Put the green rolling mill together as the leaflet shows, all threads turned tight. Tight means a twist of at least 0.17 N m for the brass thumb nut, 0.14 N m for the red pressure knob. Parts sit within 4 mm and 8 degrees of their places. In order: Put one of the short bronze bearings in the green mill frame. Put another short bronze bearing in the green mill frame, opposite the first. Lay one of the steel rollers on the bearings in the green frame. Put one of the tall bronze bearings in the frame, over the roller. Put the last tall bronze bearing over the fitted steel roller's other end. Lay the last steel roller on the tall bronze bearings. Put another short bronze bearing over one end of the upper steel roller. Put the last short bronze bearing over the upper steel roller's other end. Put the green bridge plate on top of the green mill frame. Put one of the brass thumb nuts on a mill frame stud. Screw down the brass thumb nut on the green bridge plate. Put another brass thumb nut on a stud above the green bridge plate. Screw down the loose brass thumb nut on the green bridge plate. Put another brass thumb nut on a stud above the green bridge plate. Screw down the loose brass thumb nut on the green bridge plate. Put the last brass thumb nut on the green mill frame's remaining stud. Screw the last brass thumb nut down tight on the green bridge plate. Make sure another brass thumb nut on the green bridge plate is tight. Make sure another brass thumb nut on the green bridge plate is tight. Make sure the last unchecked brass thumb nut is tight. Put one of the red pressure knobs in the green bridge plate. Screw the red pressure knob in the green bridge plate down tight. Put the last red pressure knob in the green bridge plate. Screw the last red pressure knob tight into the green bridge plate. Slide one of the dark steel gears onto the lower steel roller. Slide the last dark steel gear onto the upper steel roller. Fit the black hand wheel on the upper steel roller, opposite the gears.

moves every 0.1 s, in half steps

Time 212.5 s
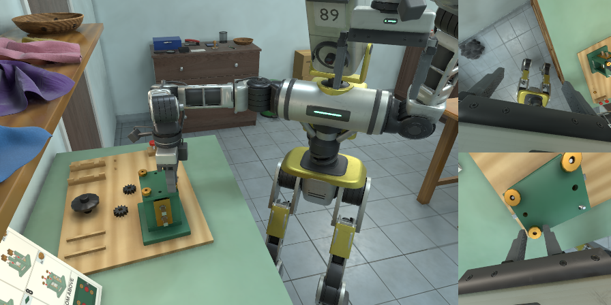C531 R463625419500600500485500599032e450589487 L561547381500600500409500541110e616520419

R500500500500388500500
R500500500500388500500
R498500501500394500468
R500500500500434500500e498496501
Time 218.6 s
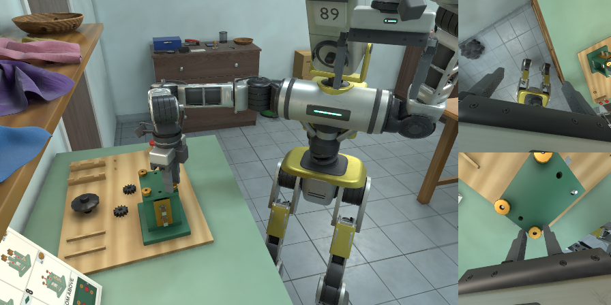C531 R463625419500600500518500598032e450589488 L561547381500600500409500541110e616520419

R500500500500386500500
R500500500500386500500
R500500500500386500500
R500500500500386500500
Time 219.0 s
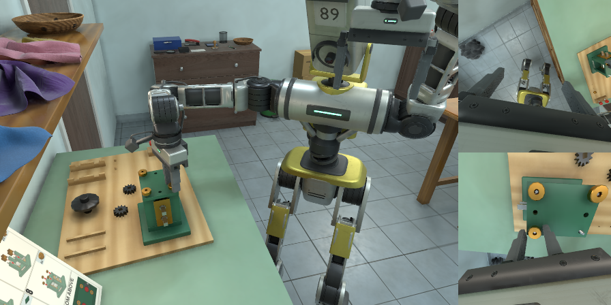C531 R463625419500600499444500583032e450590488 L561547381500600500409500541110e616520419

R500500500501394502468e499496498
R500500500501436502500
R500500500502478499500
hold
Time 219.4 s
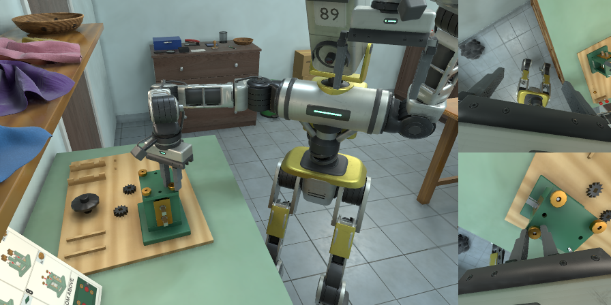C531 R463625419500600500411500545024e450589487 L561547381500600500409500541110e616520419

R500500500500508500500
R500500500500546500500
R500500500500586500500
R500500500498604501500
